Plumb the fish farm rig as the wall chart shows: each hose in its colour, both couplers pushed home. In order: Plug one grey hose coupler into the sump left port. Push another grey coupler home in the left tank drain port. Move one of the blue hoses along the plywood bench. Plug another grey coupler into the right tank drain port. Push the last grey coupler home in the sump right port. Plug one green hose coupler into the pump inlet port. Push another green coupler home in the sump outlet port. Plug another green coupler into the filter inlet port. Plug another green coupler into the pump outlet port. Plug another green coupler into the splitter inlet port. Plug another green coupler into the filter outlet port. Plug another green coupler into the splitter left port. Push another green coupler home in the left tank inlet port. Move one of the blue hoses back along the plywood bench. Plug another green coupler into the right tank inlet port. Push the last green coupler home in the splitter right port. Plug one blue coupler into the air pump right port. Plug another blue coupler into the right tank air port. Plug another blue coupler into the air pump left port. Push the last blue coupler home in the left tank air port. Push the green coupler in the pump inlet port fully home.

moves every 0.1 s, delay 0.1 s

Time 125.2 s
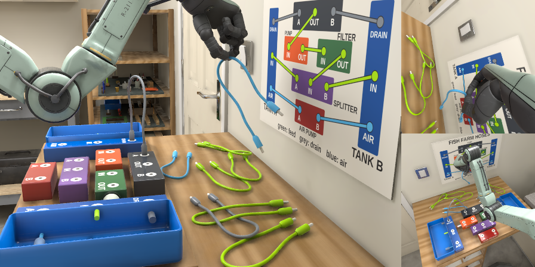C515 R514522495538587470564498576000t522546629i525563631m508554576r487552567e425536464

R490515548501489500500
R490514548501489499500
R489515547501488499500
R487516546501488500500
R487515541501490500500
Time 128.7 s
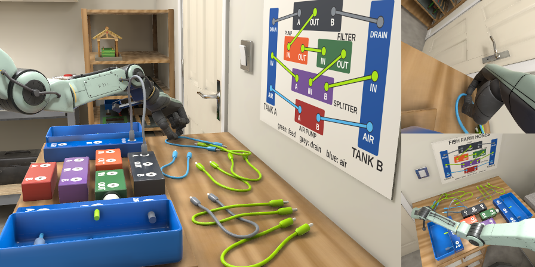C515 R481592584546588485537497593000t522546628i525565630m508552582r487549572e398538493

Rt500491501i498510500m499500506r500499506
Rt500496501i499503501
Rm500500503r500500502
Rt500501500m500501501
hold
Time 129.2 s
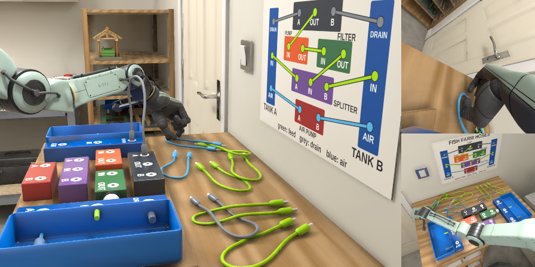C515 R481591584546588485537497593007t522538629i524575631m508552589r487548580e398538493

R500499500
R500496500
R500491500
R500484500
R501478498500502502500
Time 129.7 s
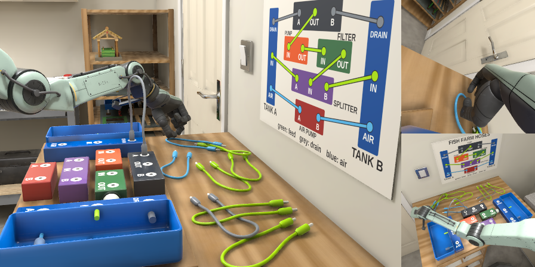C515 R481587584546588485537497593006t522538629i524575631m508553589r487548580e398538493

R506476488501506507500
R513476477503510511500
R518479465503512513500
R521483456503512512500
R521487452503511511500
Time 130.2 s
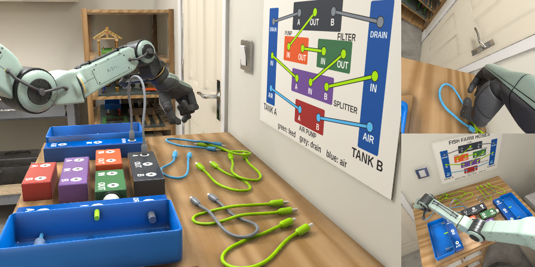C515 R488576569526595484553500585006t522538629i524575631m508553589r487548580e405538488

R521490451503510510500
R521492451503510509500
R520495450504509508500
R519497449504509507500
R519499449504509506500
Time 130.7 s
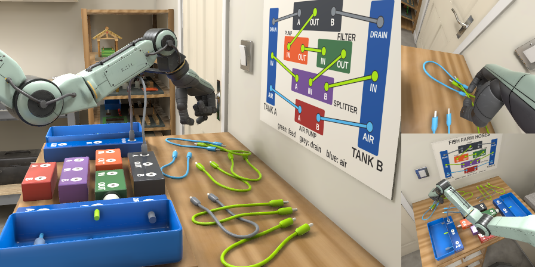C515 R498572542509599488567503574006t522538629i524575631m508553589r487548580e411542474

R518501449505509506500
R517503449505509505500
R516505448505508505500
R516505449506508504500
R515506449506509504500
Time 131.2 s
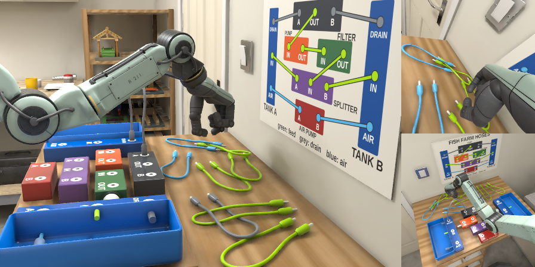C515 R507574514498600499578502563006t522538629i524575631m508553589r487548580e414547459

R515506449506509504500
R515506449505508504500
R515506449505508504500
R514506449506509503500
R514506449506509503500
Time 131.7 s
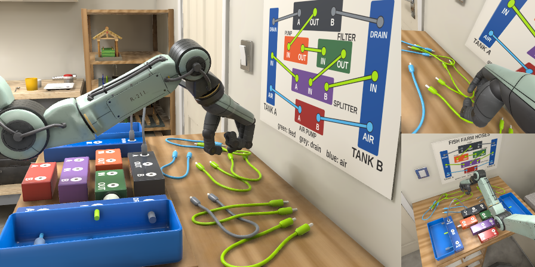C515 R514577486492599512587501549006t522538629i524575631m508553589r487548580e416550444

R513506448506509503500
R513506448506509503500
R512506449507508503500
R511506448507509502500
R509506448507510502500
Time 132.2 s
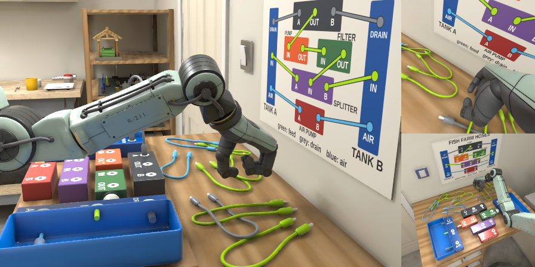C515 R521580458490596527594501534006t522538629i524575631m508553589r487548580e418549430

R508506448507510501500
R506506451507509500500
R503506455507509500500
R502506465505508499500
R501504476503505499500
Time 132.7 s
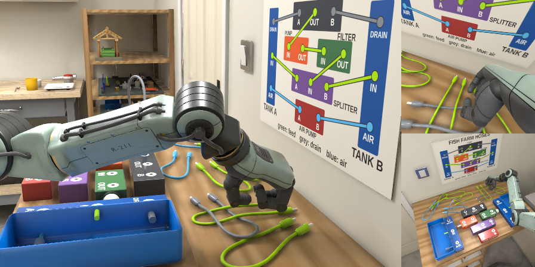C515 R524583433495591541599498517006t522538629i524575631m508553589r487548580e416550418

R500502489502503499500
R500500497
hold
hold
R499507499
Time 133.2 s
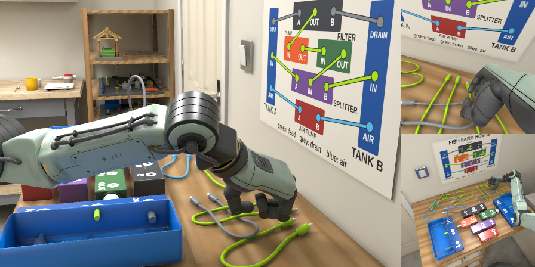C515 R525584430497590543599497514006t522538629i524575631m508553589r487548580e415550416

R498514497499500501500
R499515497
R500512498500500500500
R499511499
R500509500
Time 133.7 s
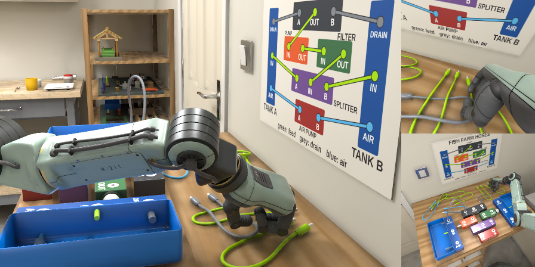C515 R524591428496591542599498514006t522538629i524575631m508553589r487548580e414551416

R500505500
hold
hold
Rt500502500i501496499
Rt500504500i501494500
hold
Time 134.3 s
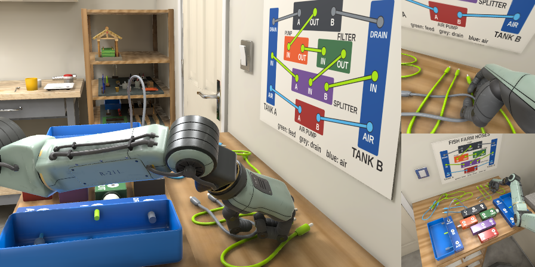C515 R524592428496591542599498514004t522539629i524573631m508553589r487548580e414551416

Rt500503500i500495500
Rt500503500i501494500
Rt500503500
Rt500504500i501495499
Rt500505499i501494498
